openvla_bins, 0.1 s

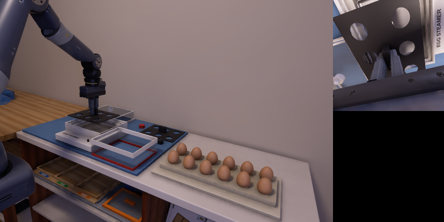R -333 1 985, -5 96 29, -46 23 -85, 11. Base. Camera 426, 6 -95 -29

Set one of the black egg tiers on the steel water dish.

130 130 124 128 130 129 1 128 128 128
